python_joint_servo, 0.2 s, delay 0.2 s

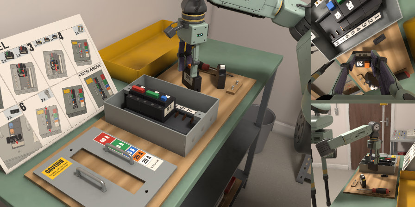R joints 78 109 -66 108 -64 105 -17, 616 -137 135, 0 1 -100, 82 -57 0, 41. Torso joints 582. Base. Camera 300 608 548, 42 -71 -56, -86 -50 0
arm.servo_j([1.365, 1.895, -1.148, 1.891, -1.108, 1.840, -0.304])
arm.gripper.move(0.041)
torso.move(0.582)
base.move(0.000, 0.000, 0.000)

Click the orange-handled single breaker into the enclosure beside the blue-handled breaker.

arm.servo_j([1.304, 1.954, -1.045, 1.821, -1.034, 1.934, -0.639])
arm.gripper.move(0.032)
